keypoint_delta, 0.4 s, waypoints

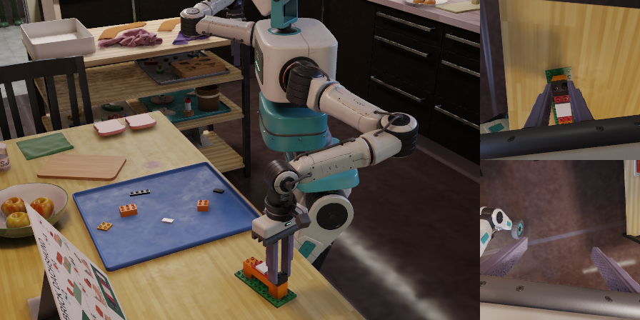R -29 705 2266, 0 100 0, -9 0 100, 128. L 78 855 1067, 0 100 -1, -78 0 -63, 30. Base. Camera 1682, -1 46 89, 100 2 0

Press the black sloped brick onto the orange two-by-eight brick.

R500499499499501500499501500 L500504499525501520478501482 B500500500
